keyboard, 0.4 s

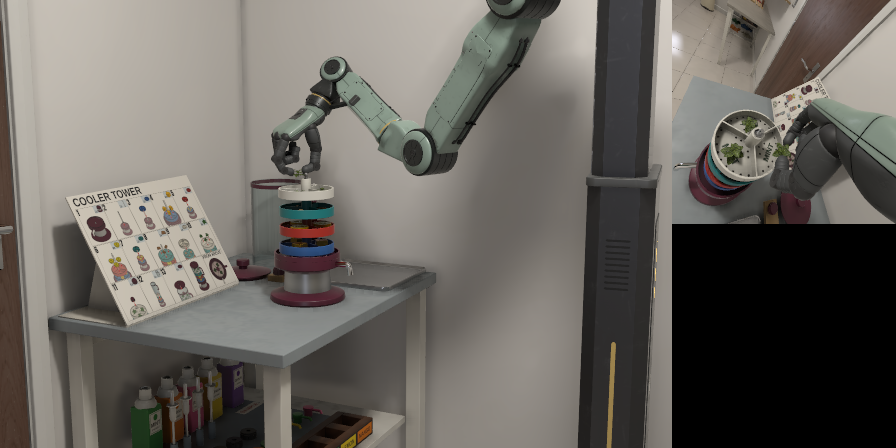R -94 267 2172, -1 100 -1, -86 -1 -52, 10, tips 22 34 128, 24 75 131, 8 52 82, -13 49 72. Camera 548, 0 17 98, 100 1 0

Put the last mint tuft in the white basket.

> a5 f2 s5 q1 x2
